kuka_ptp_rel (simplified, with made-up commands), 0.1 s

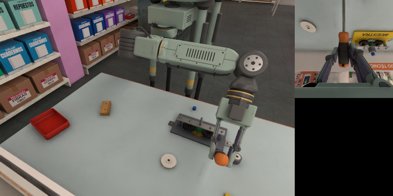R joints -6 111 -89 96 -110 92 -87, 677 450 114, 65 9 -75, -14 99 0, 31. Torso joints 597. Base. Camera 1002 440 520, -64 -45 -63, -57 82 0

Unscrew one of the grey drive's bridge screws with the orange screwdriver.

PTP_REL {A1 -0.15, A2 -0.03, A3 1.48, A4 -1.54, A5 3.02, A6 0.86, A7 -1.50}
GRIP(0.2)
